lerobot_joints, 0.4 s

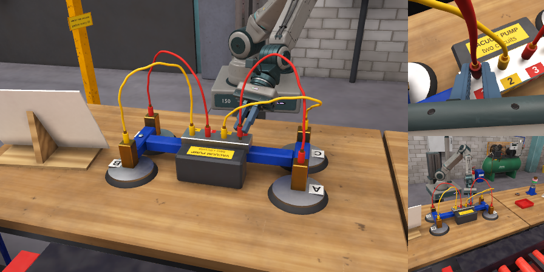R joints 119 -41 119 116 59 1 -12, 647 45 135, 70 -33 -63, -42 -91 0, 15. Torso joints 508. Base. Camera 1528 135 606, -85 -19 -49, -19 98 -4
{"j1.pos": 118.5, "j2.pos": -41.3, "j3.pos": 119.5, "j4.pos": 115.9, "j5.pos": 58.6, "j6.pos": 0.7, "j7.pos": -12.0, "grip.pos": 13, "t1.pos": 508.3, "forward.pos": 0.0, "left.pos": 0.0, "turn_left.pos": 0.0}

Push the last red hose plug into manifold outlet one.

{"j1.pos": 119.8, "j2.pos": -41.0, "j3.pos": 121.4, "j4.pos": 116.0, "j5.pos": 58.4, "j6.pos": -0.6, "j7.pos": -12.1, "grip.pos": 0, "t1.pos": 508.1, "forward.pos": 0.0, "left.pos": 0.0, "turn_left.pos": 0.0}
